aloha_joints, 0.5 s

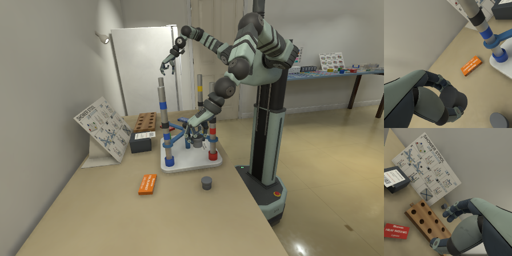R joints 151 57 48 118 73 2 -21, 477 -320 380, -1 1 -100, 97 -26 -1, 42, tips 13 12 104, 20 66 105, 5 67 105, -8 34 55. L joints 119 8 -30 79 -39 -4 -12, 614 335 220, -1 0 -100, -97 24 1, 29, tips 12 -19 104, 20 -60 105, 5 -61 105, -8 -36 47. Torso joints 751. Base. Camera 881 869 521, -39 -83 -40, -90 44 -5
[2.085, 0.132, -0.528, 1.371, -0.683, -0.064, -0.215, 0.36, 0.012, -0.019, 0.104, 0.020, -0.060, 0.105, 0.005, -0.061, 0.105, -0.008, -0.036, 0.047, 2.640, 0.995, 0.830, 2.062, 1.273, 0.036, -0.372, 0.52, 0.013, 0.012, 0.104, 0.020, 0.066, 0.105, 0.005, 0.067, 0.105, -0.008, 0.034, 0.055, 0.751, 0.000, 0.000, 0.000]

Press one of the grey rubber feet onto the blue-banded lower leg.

[2.275, 0.024, -0.480, 1.304, -0.739, -0.301, -0.128, 0.18, 0.013, -0.029, 0.102, 0.020, -0.055, 0.104, 0.005, -0.056, 0.104, -0.008, -0.036, 0.047, 2.640, 0.996, 0.830, 2.061, 1.273, 0.035, -0.374, 0.52, 0.012, 0.012, 0.104, 0.020, 0.066, 0.105, 0.005, 0.067, 0.105, -0.008, 0.034, 0.055, 0.751, 0.000, 0.000, 0.000]
